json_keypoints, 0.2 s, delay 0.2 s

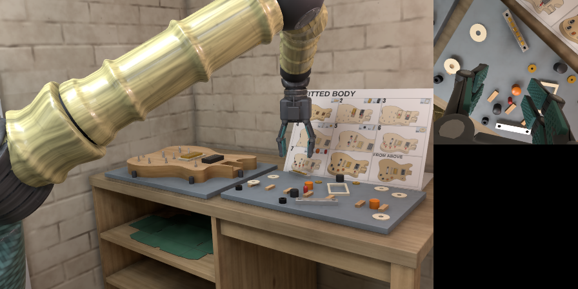R 815 -419 1000, 0 1 -100, 20 -98 -1, 64. Camera -277 -815 1257, 84 51 -20, 50 -86 -6
{"arm": {"points": [814.5, -420.3, 1119.5, 806.4, -377.5, 1000.1, 823.5, -459.9, 999.0]}}

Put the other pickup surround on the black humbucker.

{"arm": {"points": [801.4, -510.2, 1111.4, 789.3, -469.1, 991.7, 814.5, -549.5, 991.1]}}
